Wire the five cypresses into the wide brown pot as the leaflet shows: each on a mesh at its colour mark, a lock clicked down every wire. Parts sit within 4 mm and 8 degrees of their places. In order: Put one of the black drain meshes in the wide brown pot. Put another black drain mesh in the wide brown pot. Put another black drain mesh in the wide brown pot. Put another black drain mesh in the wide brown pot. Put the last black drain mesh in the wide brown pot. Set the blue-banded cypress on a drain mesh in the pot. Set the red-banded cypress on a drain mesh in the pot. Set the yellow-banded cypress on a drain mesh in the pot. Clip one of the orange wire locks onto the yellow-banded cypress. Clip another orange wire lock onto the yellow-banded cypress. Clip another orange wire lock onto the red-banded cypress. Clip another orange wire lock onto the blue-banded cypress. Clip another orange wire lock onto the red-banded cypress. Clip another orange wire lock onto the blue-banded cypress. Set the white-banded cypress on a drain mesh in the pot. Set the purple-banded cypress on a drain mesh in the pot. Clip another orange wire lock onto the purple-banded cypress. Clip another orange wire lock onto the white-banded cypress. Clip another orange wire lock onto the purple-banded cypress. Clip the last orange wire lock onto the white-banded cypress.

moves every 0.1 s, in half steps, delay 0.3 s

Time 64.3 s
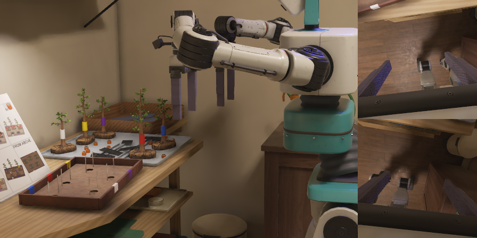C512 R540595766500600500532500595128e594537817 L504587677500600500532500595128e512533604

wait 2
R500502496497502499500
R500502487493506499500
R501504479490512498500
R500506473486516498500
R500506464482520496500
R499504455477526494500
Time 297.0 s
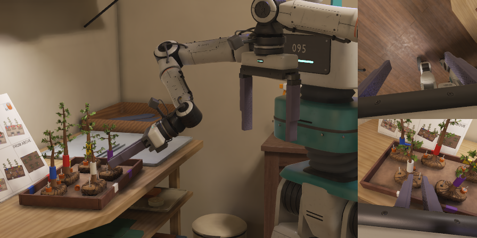C512 R451620666416554506508500600020e493550729 L549577566500600500443500582128e613523529

R551494469498536492500e489504409
R544490464496536493500e492476401
R533486458496536493500e496460401
R517484455496536493500e502462413
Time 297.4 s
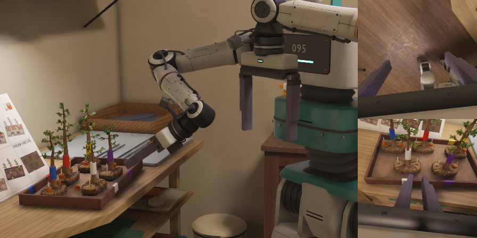C512 R464619661424559528535500594020e489555710 L549577566500600500443500582128e613523529

R497486454495536491500e508464424
R479486459494536492500e509458439
R466486468495536494500e511460447
R456488476495536494500e511468456
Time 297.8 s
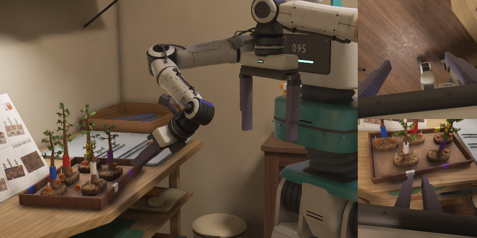C512 R470616652438563546560500580020e488549689 L549577566500600500443500582128e613523529

R449490479493534495500e515472459
R444490484492532497500e514486461
R449492488495522498500e512498471
R458494493497510499500
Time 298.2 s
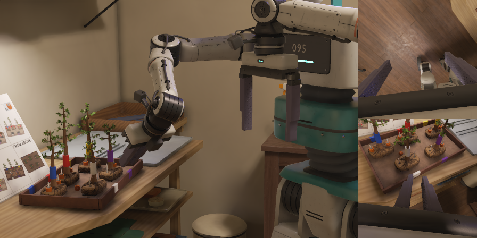C512 R462613645457568559580499560020e491541676 L549577566500600500443500582128e613523529

R476496497498504501500
R493500499
hold
hold
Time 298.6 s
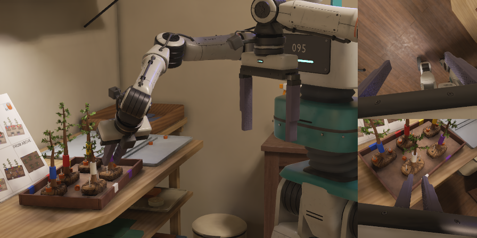C512 R452612643467571562588500547020e493539669 L549577566500600500443500582128e613523529

B504500500
B517500500
B531500500
B539500500
B536500500
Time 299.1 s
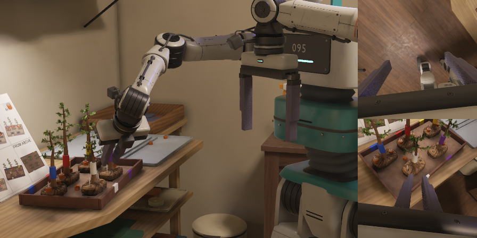C512 R451612642466571562588500547020e493540669 L549577566500600500443500582128e612523529

B524500500
hold
hold
hold
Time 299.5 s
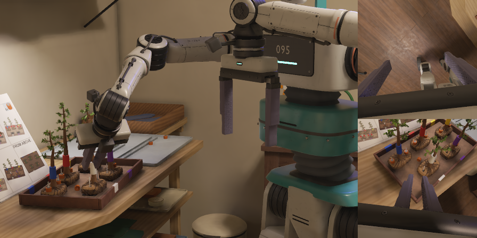C512 R438612633467571562588500547020e481539660 L536578557500600500443500582128e600523520

hold
hold
hold
hold
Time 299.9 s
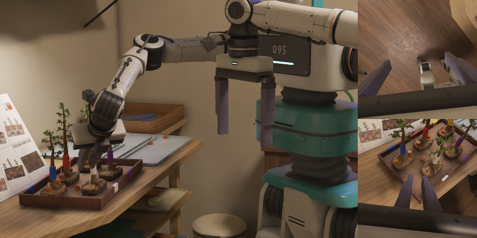C512 R437612633466571562588500547020e479540659 L535577556500600500443500582128e598523519

R493508517502502499500
R487516536502506499500
R480524558504512498500
R475530569506514499500
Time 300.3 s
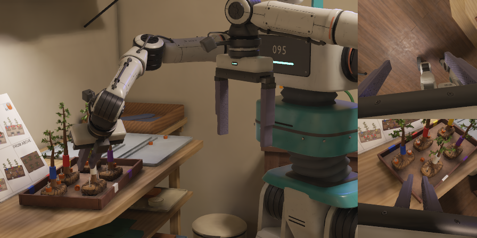C512 R437612633466571562588500547020e479540659 L535577556500600500443500582128e598523519

R474532567506512499500
R478530558504510498500
R485524541
R492520524e497502515
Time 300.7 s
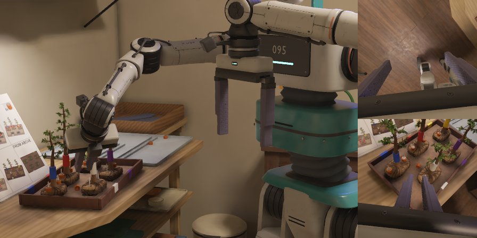C512 R433617644472569567591498540020e477543664 L534577556500600500443500582128e598523519

R495510512
hold
hold
R499506503
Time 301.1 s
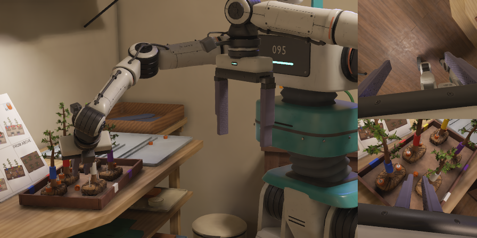C512 R429623654476568569593496536020e476546669 L534577556500600500443500582128e598523519

R496512509500502500500
R491522518501504497500
R489528522501504497500
R488530524
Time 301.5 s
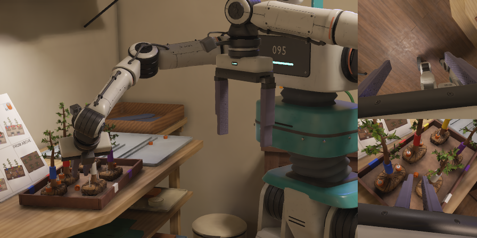C512 R429624655476568569593497536020e475546669 L534577556500600500443500582128e598524519

R489528526500502500500
R489528526
R490524525
R496526522
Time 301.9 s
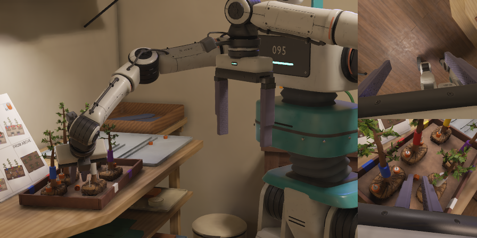C512 R426630660478568570594495534020e476550670 L534577556500600500443500582128e598524519

R491532527
R491536530
R492536533500500500479 L493500504
R491538534
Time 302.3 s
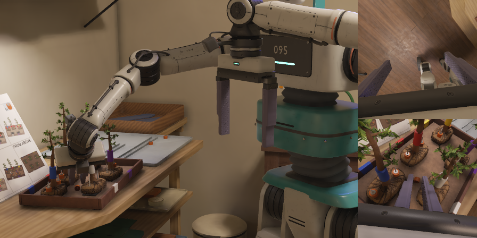C512 R425631662479568570594495533021e476552671 L535577556500600500443500582128e598523519

hold
hold
hold
R482538527 L493500504
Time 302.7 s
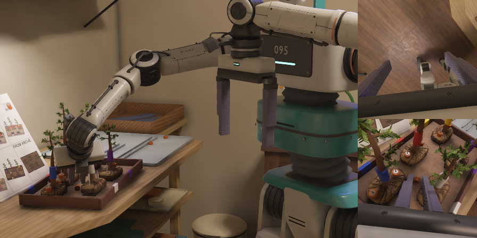C512 R425631662480569570594494533021e476552671 L535577556499600500443500582128e598524519

R489538514
hold
hold
hold
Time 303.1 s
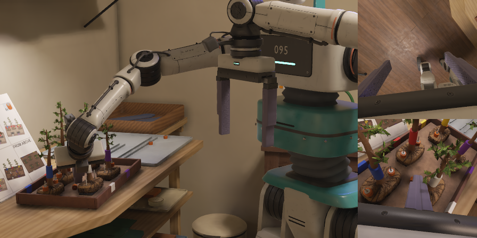C512 R425631665481568571595494532000e476552672 L535577556499600500443500582128e598524519

R492532511
R493526508
R496518505
R496512502
R498508501
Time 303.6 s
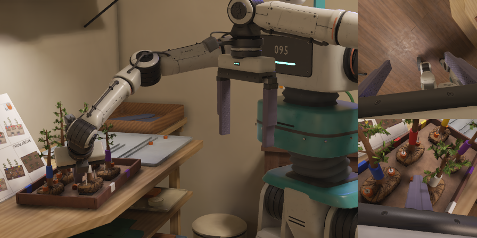C512 R425631665480567571595494532000e476552672 L535577556499600500443500582128e598524519

R500506500
R502506499e498492501
R504506500
R509506500
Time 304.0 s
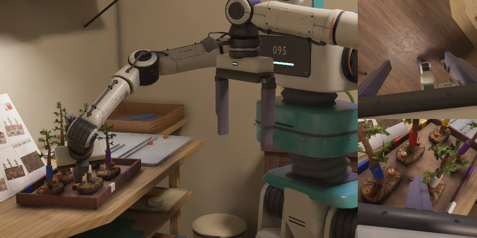C512 R425631664480568571594494532000e475552673 L535577556500600500443500582128e598524519

R509506500
R507508501
R506506499
R506502499
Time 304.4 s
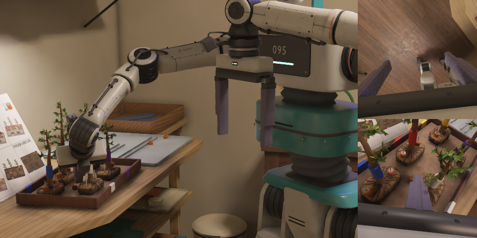C512 R426631664479568570594495533000e475550674 L535577556500600500443500582128e598523519

R506496499
R503488496
R497480490
R496480484501500497500
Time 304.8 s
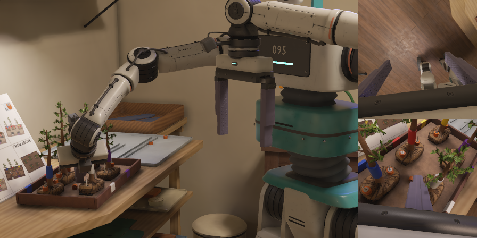C512 R427631664479568570594495533000e475550674 L534577556500600500443500582128e598523519

R495482478502498495520
R494482476502496490500
R493484477503496487500
R492486480503498487500
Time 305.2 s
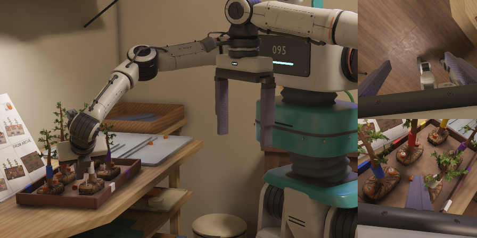C512 R427628662480568570594494533000e475548673 L535577556500600500443500582128e598523519

R493488481503498489500
R496494488
L500500500
hold
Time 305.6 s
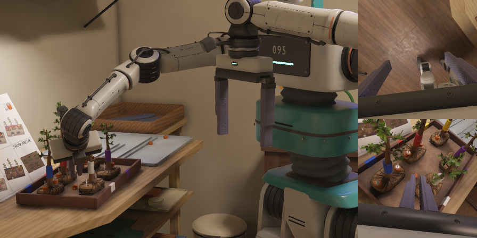C512 R425624657484569571593486535020e477549666 L534577556500600500443500582128e598523519

hold
hold
hold
R499502503
R498504505
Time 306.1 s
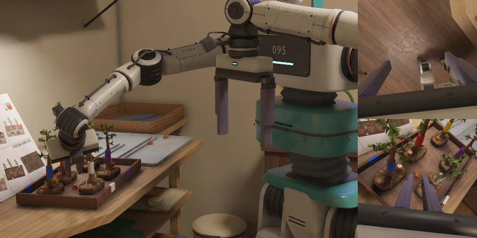C512 R425623656485568572592483535020e478550663 L534577556500600500443500582128e598523519

R499508507
R497508508
R497508508
R497506508
R497506508497500499500
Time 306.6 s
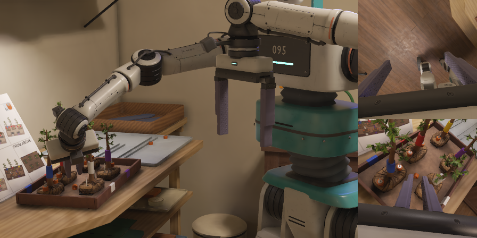C512 R424624657485568572592483535020e478550663 L534577556500600500443500582128e598523519

R497508508
R497508508
R497508508
R497506508
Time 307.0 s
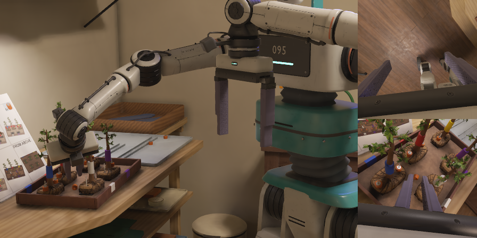C512 R424625659485569571592483535020e477551665 L534577556500600500443500582128e598523519

R497506508
R497508508
R497508508
R497508508
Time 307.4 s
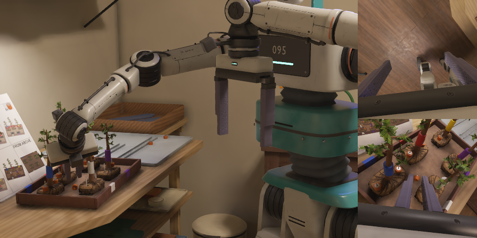C512 R423627660485569571592483536020e477551666 L534577556500600500443500582128e598523519

R499508507
R499508507498500501500
R497508508
R497508508
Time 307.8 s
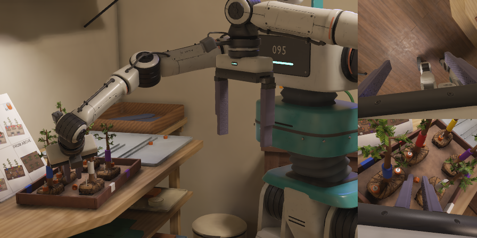C512 R423629662485569571592483536020e477552667 L534577556500600500443500582128e598523519

R499510507
R498510505
R498508505
R498508505
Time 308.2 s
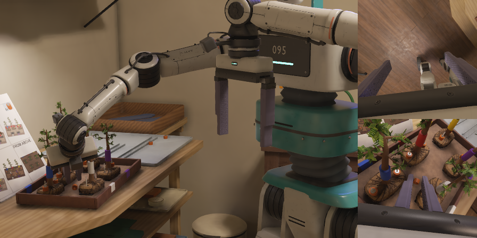C512 R422631664485570570592484536020e476553669 L534577556500600500443500582128e598523519

R499510507
R499510507
R499508507
R499508507
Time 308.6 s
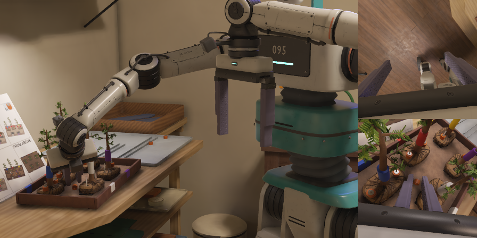C512 R422632665485570570592484536020e476554670 L534577556500600500443500582128e598523519

R499508507
R497508506
R497506504
hold
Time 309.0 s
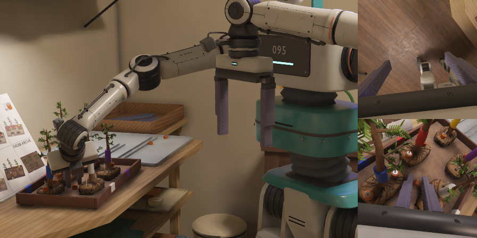C512 R422635667485570570592484536020e476555671 L534577556500600500443500582128e598523519

R502500499500500500480
hold
hold
hold
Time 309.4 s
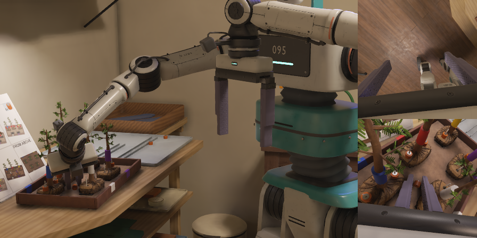C512 R421636668485570570592484536020e476556671 L534577556500600500443500582128e598523519

hold
hold
R499496498
R501490493
